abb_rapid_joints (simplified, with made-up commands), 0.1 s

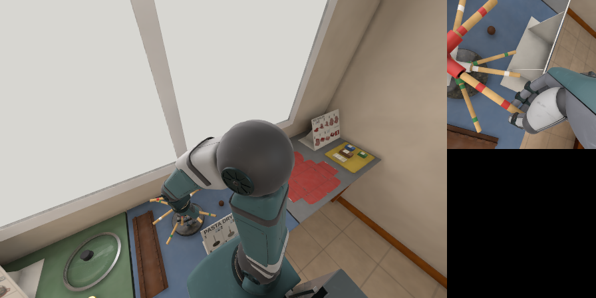R joints -29 5 140 41 135, 324 162 320, 9 54 -84, -27 -80 -54, 7, tips 16 36 124, 24 58 125, 6 58 124. Torso joints 768. Base. Camera 14 133 966, 65 -35 -67, -48 -88 0
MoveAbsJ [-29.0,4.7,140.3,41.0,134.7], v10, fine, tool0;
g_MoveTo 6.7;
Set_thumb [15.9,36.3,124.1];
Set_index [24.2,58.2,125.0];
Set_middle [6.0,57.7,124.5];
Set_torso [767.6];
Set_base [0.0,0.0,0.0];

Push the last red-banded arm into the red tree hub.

MoveAbsJ [-28.6,5.3,139.7,41.0,134.9], v30, fine, tool0;
g_MoveTo 0.0;
Set_thumb [17.5,46.3,121.3];
Set_index [23.0,52.3,123.1];
Set_middle [5.8,54.3,123.1];
